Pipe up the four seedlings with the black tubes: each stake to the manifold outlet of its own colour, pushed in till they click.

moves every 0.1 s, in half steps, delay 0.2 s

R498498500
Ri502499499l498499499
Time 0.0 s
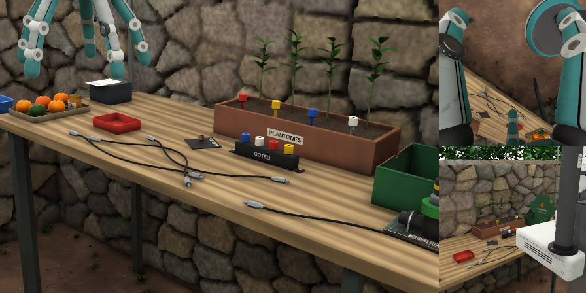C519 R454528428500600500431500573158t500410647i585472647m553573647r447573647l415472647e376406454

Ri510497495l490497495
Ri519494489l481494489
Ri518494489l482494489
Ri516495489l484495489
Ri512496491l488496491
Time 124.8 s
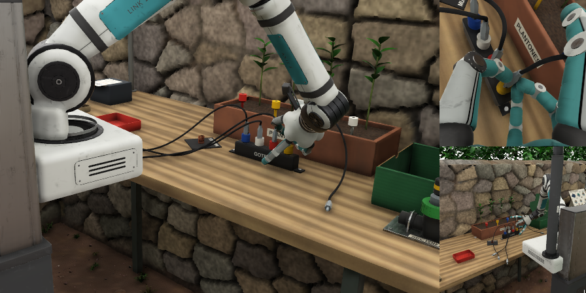C519 R550595559483552584590543491011t500487634i589471645m509509632r498514633l411471645e497485488

R492504490
R492508492
R494510496
R496508498
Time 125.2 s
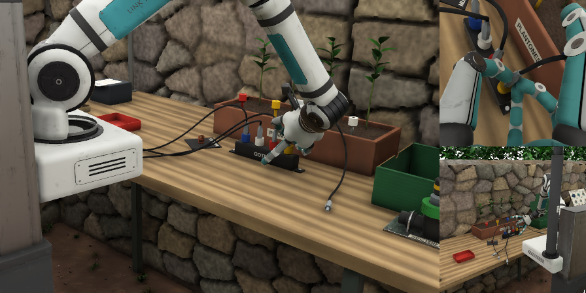C519 R550595558483552584590543491011t500487634i589471645m509508631r498514633l411471645e497484487

Rm497492495r503493494
hold
hold
hold
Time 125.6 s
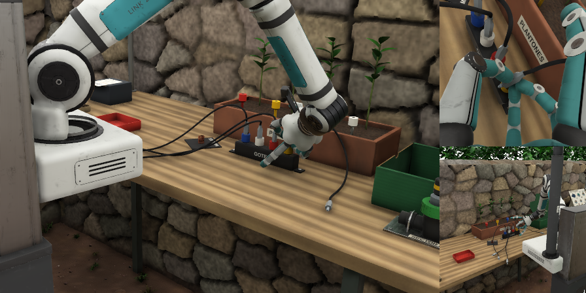C519 R550596558483553583590544491010t500487633i589471645m507510633r495512633l411471645e497485487

Rm498491494r504493494
hold
hold
Rr505494494
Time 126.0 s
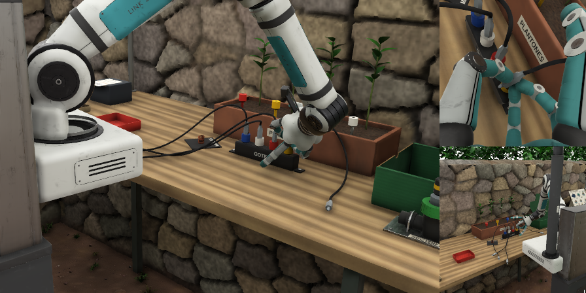C519 R550596558483553583590544491010t500487633i589471645m507510633r495512633l411471645e497485487

hold
hold
R498492498
R498484500m498490493r505494494
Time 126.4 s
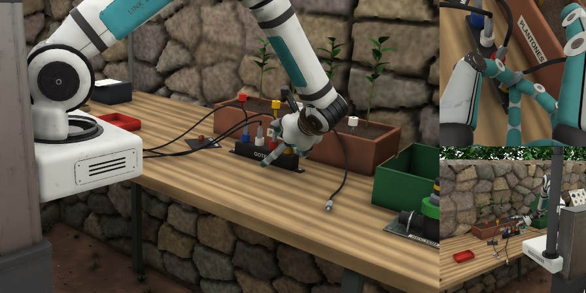C519 R550596558483553583590544491010t500487633i589471645m508510633r495512633l411471645e497485487

R502476502
R504474506
R506478510t499509493r504495495
R506486510
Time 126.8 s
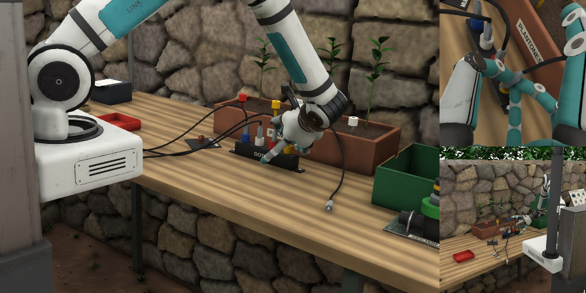C519 R550594558483553583590543491010t500487633i589471645m508509633r496513633l411471645e496484487

R504492506
Rt499509493r501491494
hold
hold
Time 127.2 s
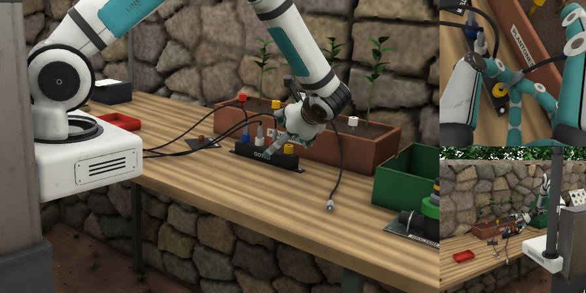C519 R551590560483553583590544491010t500487633i589471645m508509633r496513633l411471645e495483488

hold
Rt499509493m499489493
R500500498
R500508498
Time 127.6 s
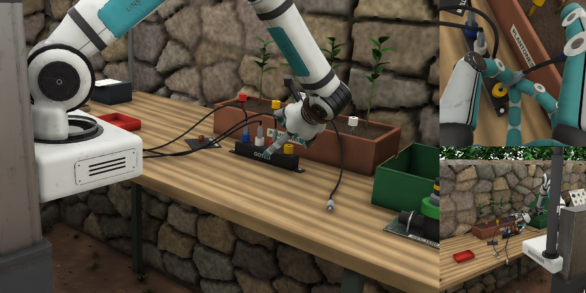C519 R551590560483553583590544491010t500487633i589471645m508509633r496512633l411471645e495483488

R502512498t499509492m499489492r502492494
R502514498t499509492
R502512500t499510493r501493495
R500510500t499510493
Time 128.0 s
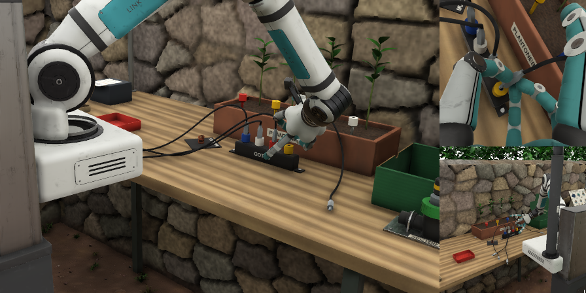C519 R551592560483553583590544491010t500487633i589471645m508509633r496512633l411471645e496484488

R500508500t499510493m499490493
R500506500t499510492
R498504500t499510493
R498500500t499510493
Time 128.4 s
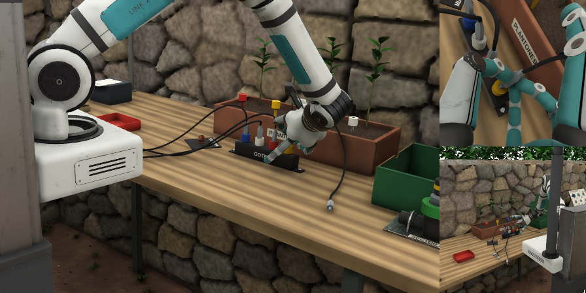C519 R552595560483553583590544491010t500486633i589471645m508509632r496512633l411471645e498486488

Rt499510493
Rt499510492
Rt499510492r501494496
Rt499510492
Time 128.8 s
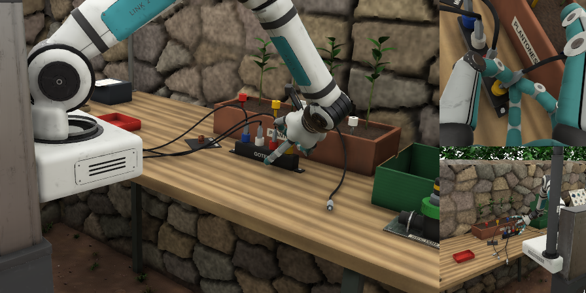C519 R552596560483553583590544491010t500486633i589471645m508509632r496512633l411471645e498486488

Rt499510492
Rt499510492
Rt499510492
Rt499510492
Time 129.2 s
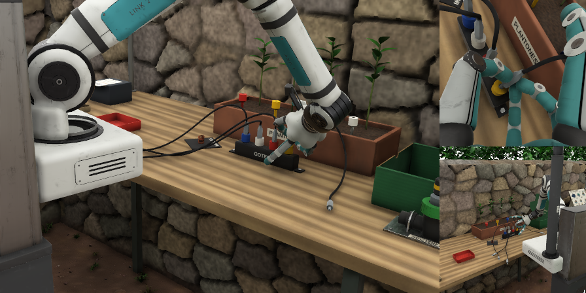C519 R552596560483553583590544491010t500486633i589471645m508509632r496512633l411471645e498486488

R498502498t499510492
R498506498t499510492
Rt499510492
R498504498t499510492r500495497
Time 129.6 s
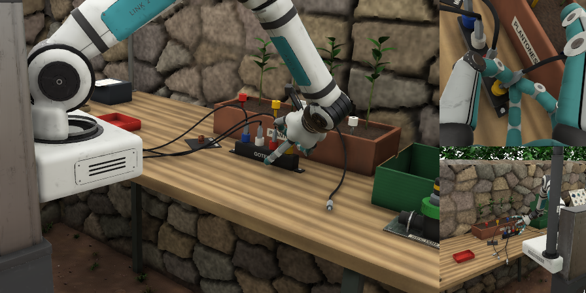C519 R552596560483553583590544491010t500486633i589471645m509509632r496512633l411471645e498486489

Rt499510492
Rt499510492m498490493
Rt499510492
R496502494t499510492
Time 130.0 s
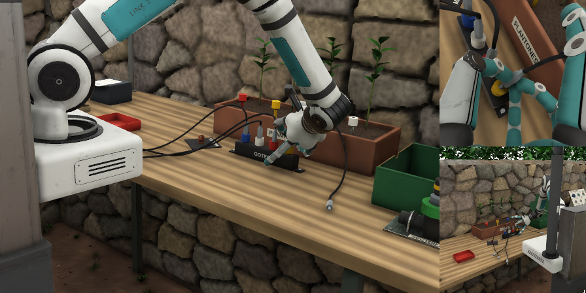C519 R552596561483552583590544491010t500486633i589471645m509508632r496511633l411471645e498487489

R494500492t499510492
R492500488t499511492
R490500486t499511492
R490502486t499511492
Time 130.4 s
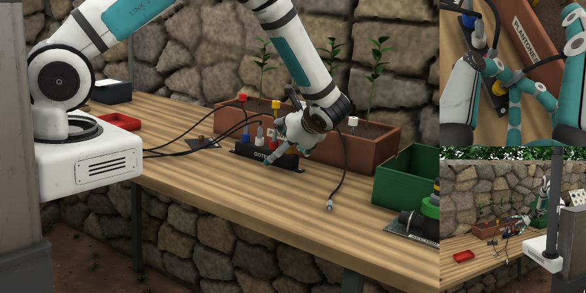C519 R552596560483552583590543491010t500486633i589471645m510508632r496512633l411471645e498486488

R492504488t499511491m496492494
R494500494t499511491r498495499
Rt499511490r498496500
R496500498t499511490
